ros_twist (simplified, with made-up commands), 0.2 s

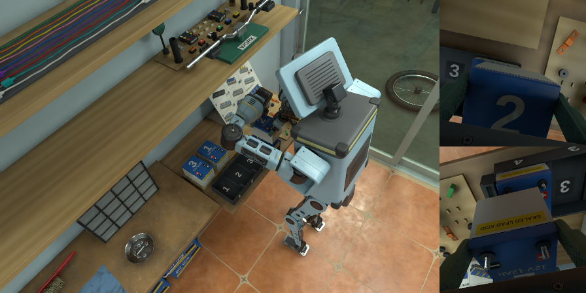R 284 6 218, 37 0 -93, -1 100 0, 99. L 405 7 217, 21 0 -98, 0 -100 0, 99. Base. Camera -287 894 1474, 47 -39 -79, -76 -64 -14

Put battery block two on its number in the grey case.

right_twist: {linear: {x: 0.000, y: 0.000, z: 0.000}, angular: {x: 0.00, y: 0.00, z: 0.00}}
right_gripper: {position: 0.089}
left_twist: {linear: {x: 0.000, y: 0.000, z: 0.000}, angular: {x: 0.00, y: 0.00, z: 0.00}}
left_gripper: {position: 0.089}
cmd_vel: {linear: {x: 0.000, y: 0.038}, angular: {z: 0.00}}
